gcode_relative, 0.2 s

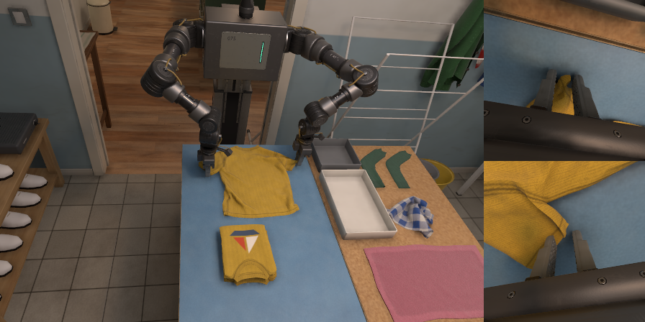R 497 -163 840, -1 0 -100, 100 1 -1, 24. L 428 268 839, 0 0 -100, 100 0 0, 24. Base. Camera 1522 -244 1889, -71 16 -68, 11 99 11

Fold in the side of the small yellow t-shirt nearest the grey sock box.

T1 G91 G1 X-1.2 Y0.0 Z9.8
T2 G91 G1 X0.3 Y1.5 Z10.7
